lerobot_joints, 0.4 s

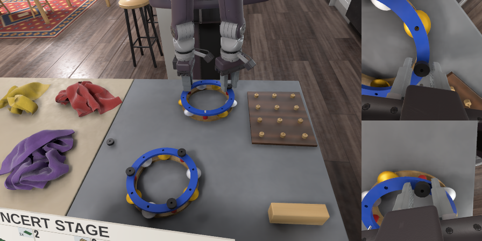R joints -30 41 53 98 0 -13 123, 264 -72 50, 0 0 -100, -100 6 0, 33. L joints -27 45 47 103 -1 -15 -120, 268 83 50, 0 0 -100, -53 85 0, 32. Torso joints 809. Base. Camera 976 57 592, -68 -17 -71, -14 98 -10
{"right_j1.pos": -29.9, "right_j2.pos": 41.0, "right_j3.pos": 53.2, "right_j4.pos": 98.5, "right_j5.pos": 0.3, "right_j6.pos": -12.7, "right_j7.pos": 122.7, "right_grip.pos": 35, "left_j1.pos": -26.9, "left_j2.pos": 45.0, "left_j3.pos": 47.1, "left_j4.pos": 103.2, "left_j5.pos": -1.0, "left_j6.pos": -15.3, "left_j7.pos": -120.5, "left_grip.pos": 34, "t1.pos": 809.2, "forward.pos": 0.0, "left.pos": 0.0, "turn_left.pos": 0.0}

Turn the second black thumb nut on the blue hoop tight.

{"right_j1.pos": -29.9, "right_j2.pos": 41.2, "right_j3.pos": 53.1, "right_j4.pos": 98.4, "right_j5.pos": 0.6, "right_j6.pos": -12.6, "right_j7.pos": 72.9, "right_grip.pos": 35, "left_j1.pos": -27.0, "left_j2.pos": 44.9, "left_j3.pos": 47.3, "left_j4.pos": 102.9, "left_j5.pos": -0.3, "left_j6.pos": -15.1, "left_j7.pos": -69.8, "left_grip.pos": 34, "t1.pos": 809.3, "forward.pos": 0.0, "left.pos": 0.0, "turn_left.pos": 0.0}
